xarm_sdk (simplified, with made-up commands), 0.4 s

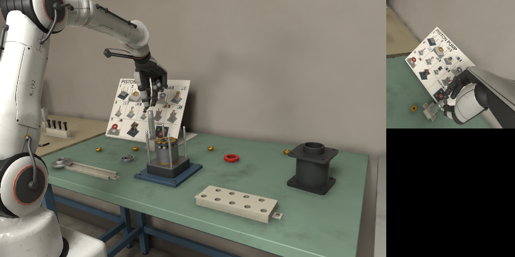R 733 181 203, 1 0 -100, 95 32 1, 26, tips 21 43 176, 34 90 178, 9 91 178, -14 57 94, -30 55 85. Base. Camera -209 -585 432, 82 49 -28, 50 -86 -5
arm.set_servo_cartesian([732.7, 180.8, 202.6, 179.6, 0.0, 108.7])
arm.set_gripper_position(162)
arm.move_thumb(20.9, 43.0, 176.0)
arm.move_index(33.9, 90.0, 177.7)
arm.move_middle(8.8, 90.7, 177.7)
arm.move_ring(-14.1, 56.6, 94.0)
arm.move_little(-30.3, 55.2, 84.7)
base.move(0.0, 0.0, 0.0)

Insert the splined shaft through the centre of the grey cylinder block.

arm.set_servo_cartesian([733.5, 180.7, 183.0, 179.7, 0.0, 108.7])
arm.set_gripper_position(221)
arm.move_thumb(20.9, 38.5, 176.0)
arm.move_index(33.9, 94.5, 177.7)
arm.move_middle(8.8, 94.7, 177.7)
arm.move_ring(-14.2, 56.6, 94.1)
arm.move_little(-29.9, 55.2, 84.4)
base.move(0.1, -0.1, 0.0)
